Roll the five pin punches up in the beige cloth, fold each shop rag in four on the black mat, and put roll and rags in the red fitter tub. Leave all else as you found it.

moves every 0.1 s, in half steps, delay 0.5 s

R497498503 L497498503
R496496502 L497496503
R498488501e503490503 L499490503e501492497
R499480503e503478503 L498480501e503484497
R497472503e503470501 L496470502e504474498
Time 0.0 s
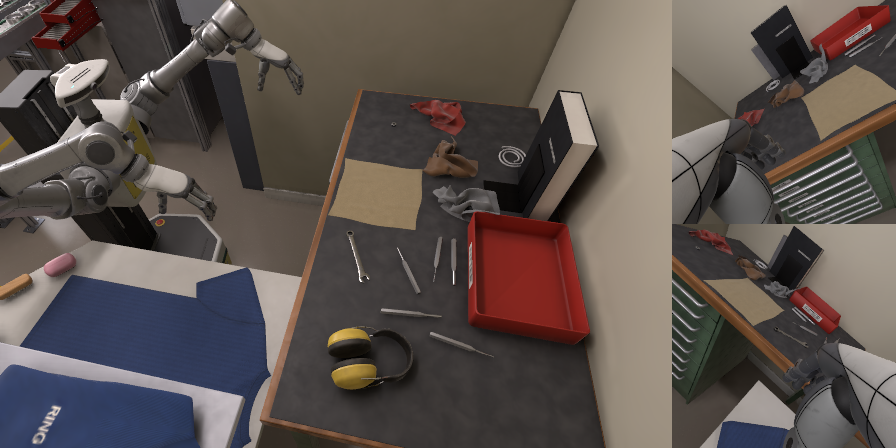C551 R407678407500600500600500495104t509490633i525612635m507613635r489613631e299651387 L456668521500600500400500505104t509510633i525388635m506387635r489387631e392661591

R496464502e503464501 L497464503e502466499
R496456502e503458503 L497456503e501462497
R497448503e505454506 L497450503e501458493
R497446503e505454506 L499448503e501458493
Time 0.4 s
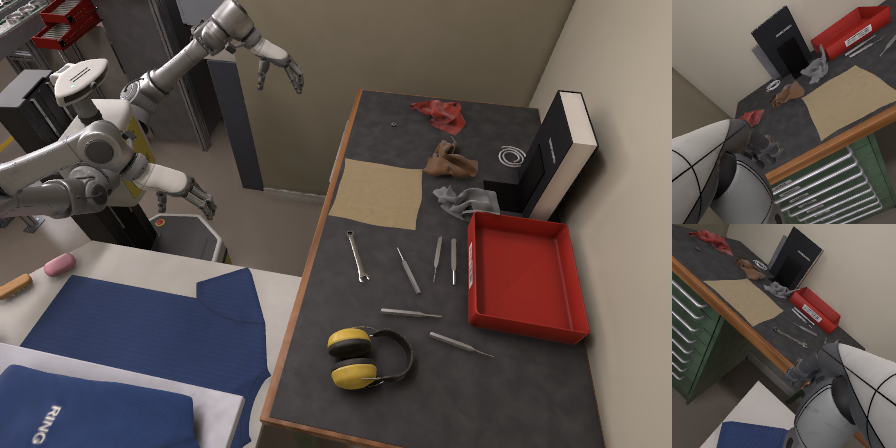C551 R407675407500600500600500495104t509490633i525612635m507613635r489613631e299649387 L456665521500600500400500505104t509510633i525388635m507387635r489387631e392658591

R499454503e503456503 L498454501e502460495
R498458501e503456501 L496458502e502460499
R496456502e503454503 L496456502e502458499
R497454503e503454503 L497454503e501458497
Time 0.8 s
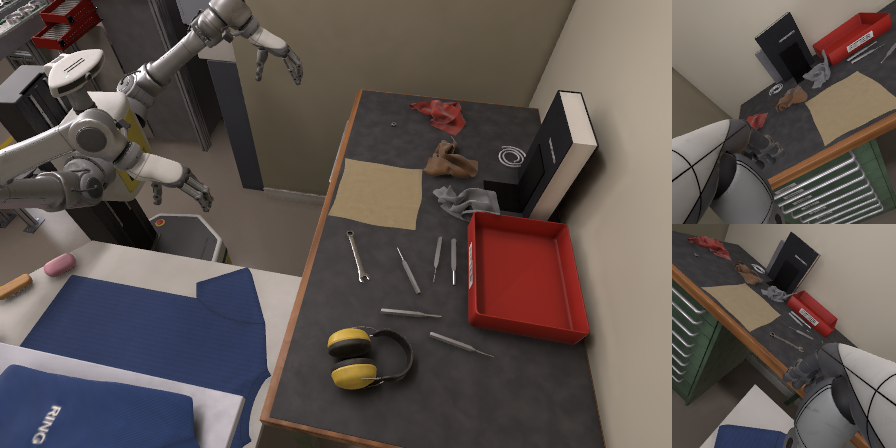C551 R407667407500600500600500495104t509490633i525612635m507613635r489613631e299640388 L456657521500600500400500505104t509510633i525388635m507387635r489387631e392650591

R497456503e504456500 L497458503e502460499
R496456502e504456500 L499458503e502460499
R496454502e503456503 L499456503e503460497
R497458503e503456503 L496456502e503462497
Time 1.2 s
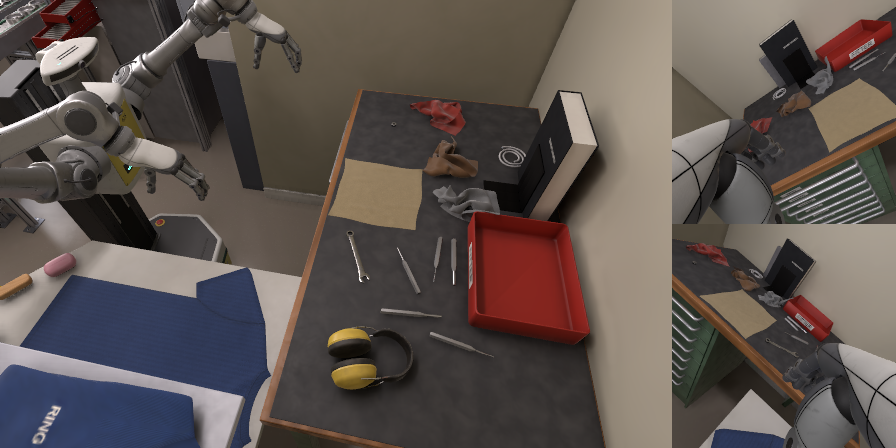C551 R407657407500600500600500495104t509490633i525612635m507613635r489613631e299631388 L456647521500600500400500505104t509510633i525388635m507387635r489387631e392640591

R497456503e503456503 L496456502e501460497
R497454503e503454503 L497454503e501458497
R496456502e505456502 L497456503e502460499
R498456501e505456502 L497458503e501460497
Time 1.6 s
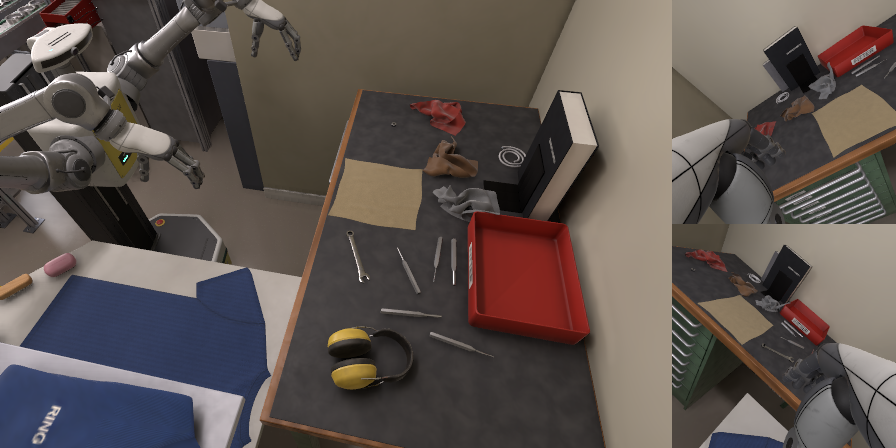C551 R407648407500600500600500495104t509490633i525612635m507613635r489613631e299621388 L456638521500600500400500505104t509510633i525388635m507387635r489387631e392631591

R499458503e505458502 L499460503e501462497
R497458503e503458503 L497458503e503462497
R497458503e503458503 L497458503e503462497
R496456502e503458503 L496458502e503462497
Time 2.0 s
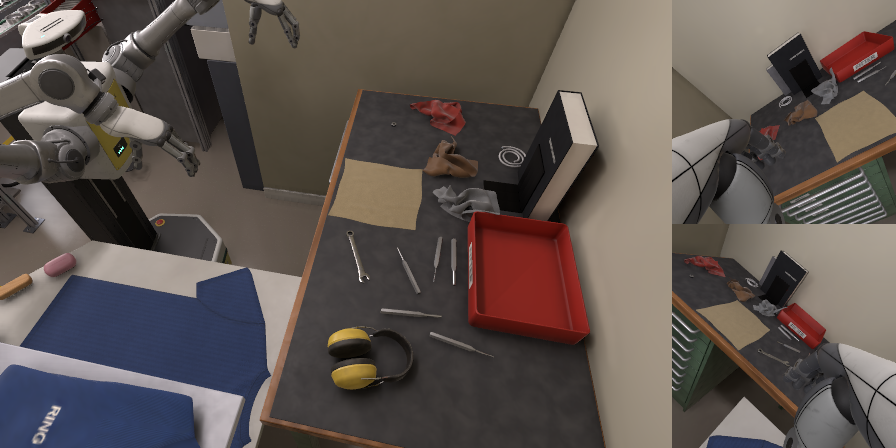C551 R407637407500600500600500495104t509490633i525612635m507613635r489613631e299612388 L456627521500600500400500505104t509510633i525388635m506387635r489387631e392622591

R496458502e503458501 L496458502e503462497
R497458503e503456501 L497458503e504462498
R497456503e503454503 L497456503e502460499
R497454503e503454503 L497456503e501458497
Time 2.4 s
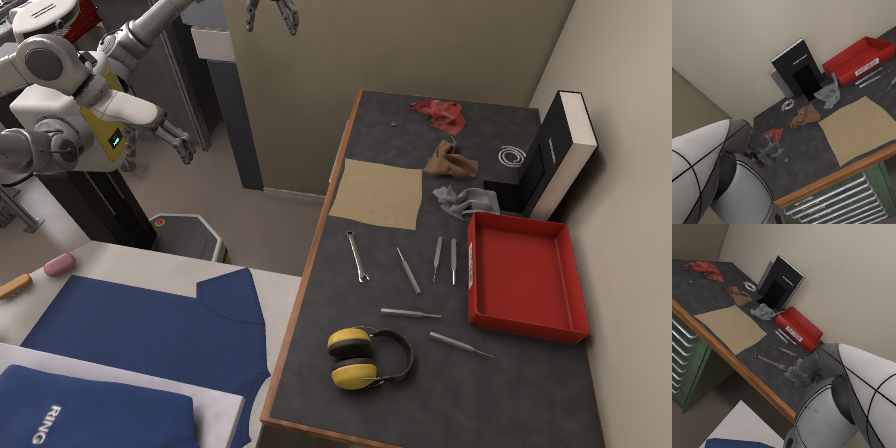C551 R407630407500600500600500495104t509490633i525612635m507613635r489613631e299603388 L456620521500600500400500505104t509510633i525388635m506387635r489387631e392613591

R497454503e503456503 L497456503e501458497
R496460502e504458500 L497458503e503462497
R496468502e504460498 L497466503e504466500
R497476503e504468498 L498476501e503474503
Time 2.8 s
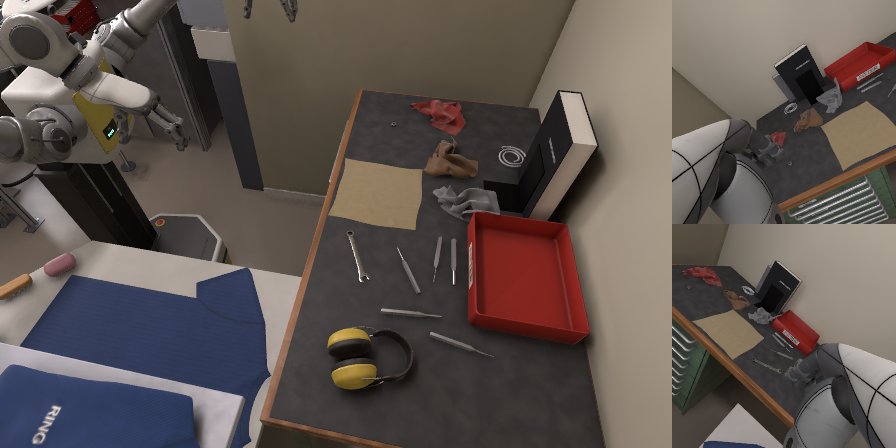C551 R407621407500600500600500495104t509490633i525612635m507613635r489613631e299594388 L456611521500600500400500505104t509510633i525388635m506387635r489387631e392604591

R497484503e504480500 L499486503e503486501
L497494503
hold
hold
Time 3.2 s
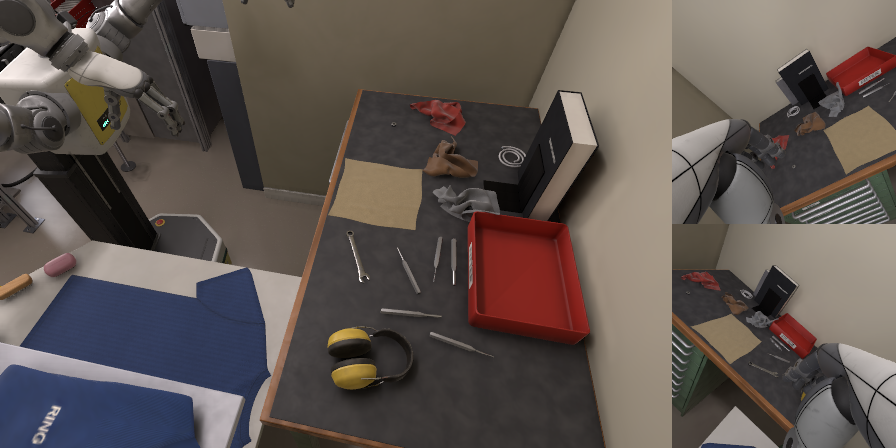C551 R407612407500600500600500495104t509490633i525612635m507613635r489613631e299585387 L456602521500600500400500505104t509510633i525388635m506387635r489387631e392595591

hold
hold
hold
B504500499
B509499498
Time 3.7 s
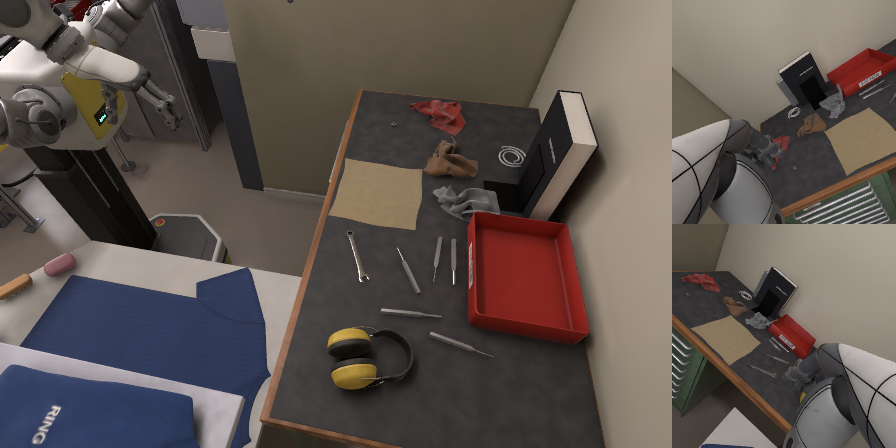C551 R407611407500600500600500495104t509490633i525612635m507613635r489613631e299583387 L456601521500600500400500505104t509510633i525388635m506387635r489387631e392593591

B515498497
B521497496
B526497495
B531496494
B536496494
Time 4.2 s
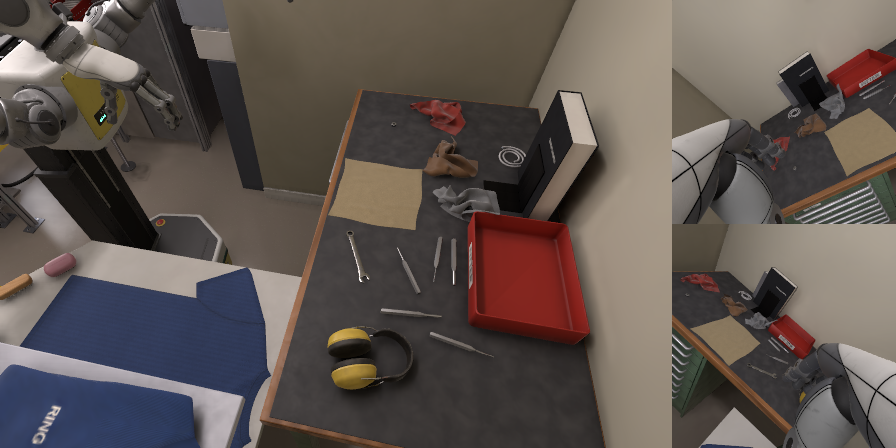C551 R409610406500600500600500494104t509490633i525612635m507613635r489613631e300583387 L458600520500600500400500506104t509510633i525388635m506387635r489387631e394593591

B540495493
B544494491
B548494491
B551494490
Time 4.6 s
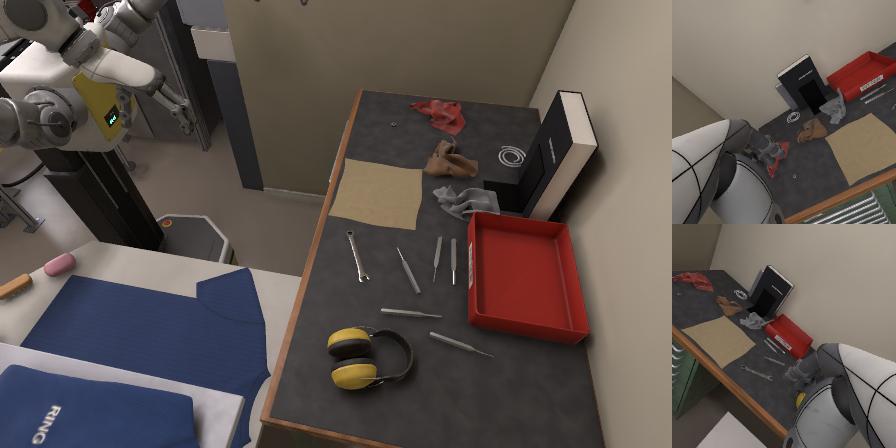C551 R418611403500600500600500493104t509490633i525612635m507613635r489613631e309583385 L468601515500600500400500507104t509510633i525388635m506387635r489387631e406593587

B553493490
B555493490
B556493489
B557493489
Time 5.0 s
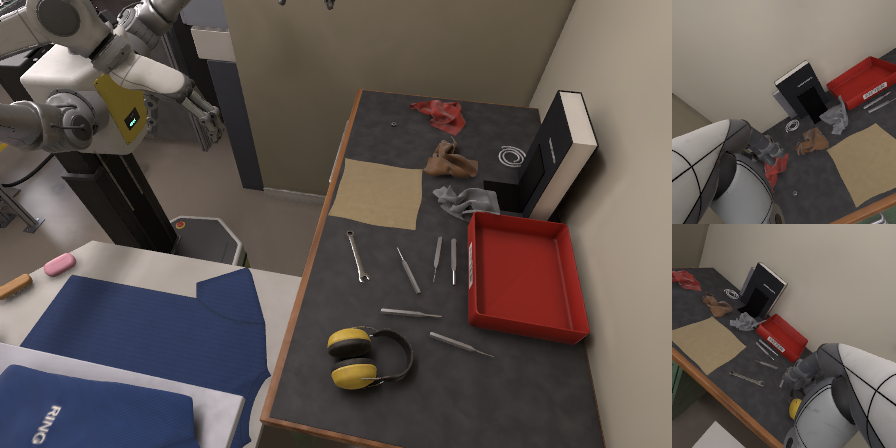C551 R434610396500600500600500491104t509490633i525612635m507613635r489613631e325583381 L487600508500600500400500509104t509510633i525388635m506387635r489387631e427593581

B557493489
B557493489
B556493489
B555493490
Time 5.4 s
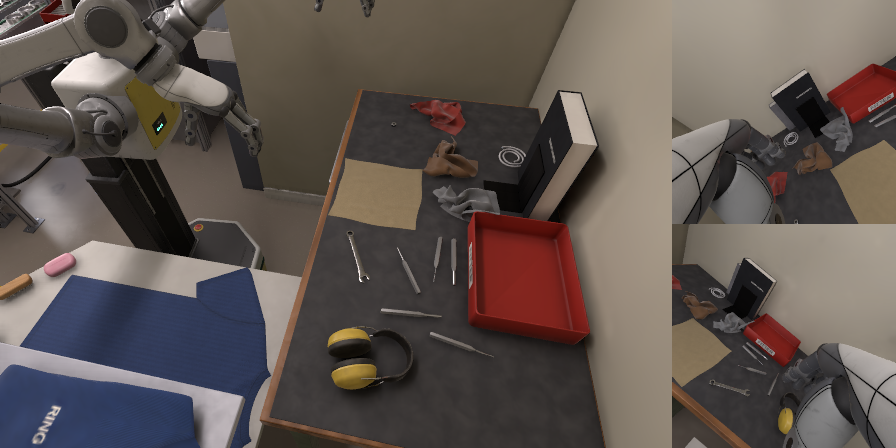C551 R454611387500600500599500487104t509490633i525612635m507613635r489613631e344583375 L510601497500600500401500513104t509510633i525388635m506387635r489387631e452593572

B553493490
B550494491
B547494491
B542494492
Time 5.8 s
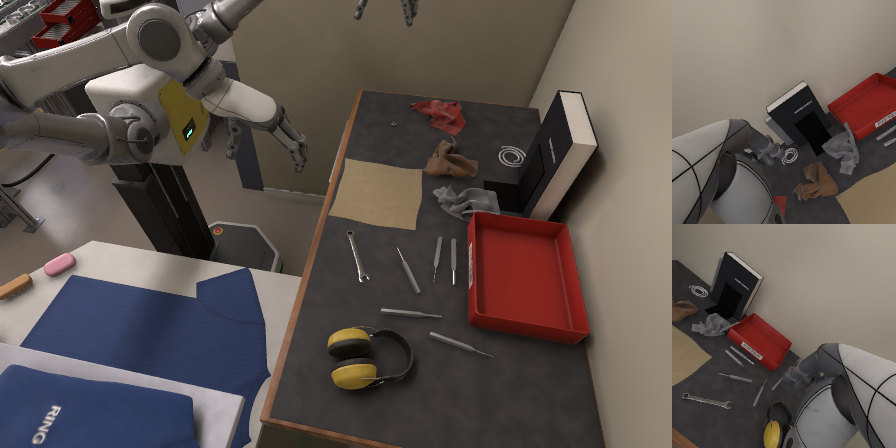C551 R474611377500600500599500484104t509490633i525612635m507613635r489613631e364583369 L534601485500600500401500516104t509510633i525388635m506387635r489387631e478593562

B538495493
B535496493
B530497494
B524497495
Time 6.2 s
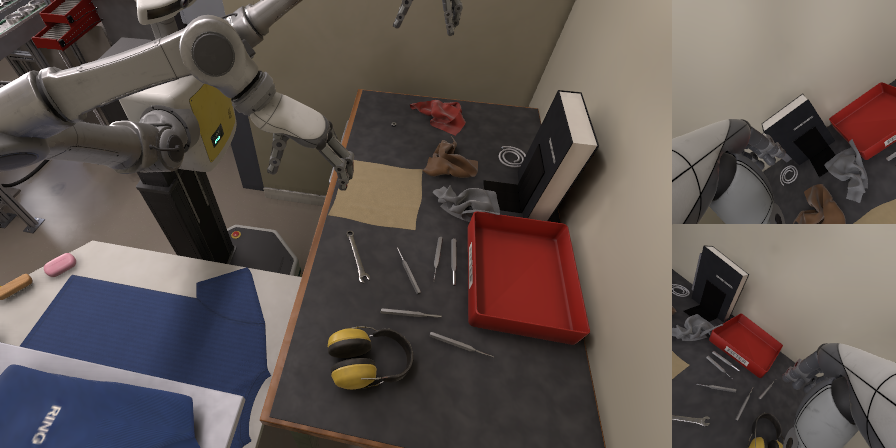C551 R492611367500600500598500481104t509490633i525612635m507613635r489613631e381583362 L555601473500600500402500519104t509510633i525388635m507387635r489387631e502593552

B519497496
B514498498
B508499499
hold
